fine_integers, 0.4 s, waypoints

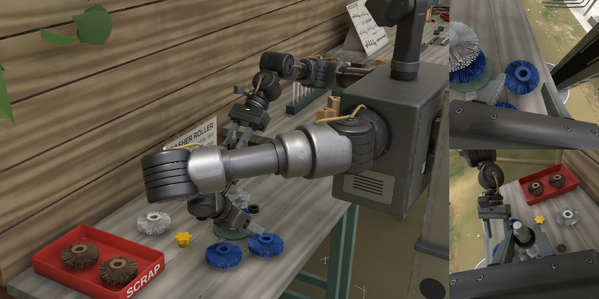R 476 79 281, 6 76 -64, 100 -8 0, 34. L 356 171 107, -25 -72 -64, -94 33 0, 66. Camera -326 1299 914, 51 -76 -41, -83 -56 0
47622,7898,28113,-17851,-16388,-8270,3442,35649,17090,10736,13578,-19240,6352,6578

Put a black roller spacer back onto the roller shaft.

47679,7851,18932,-17858,-16375,-8277,0,35646,17088,10748,13577,-19237,6350,6578
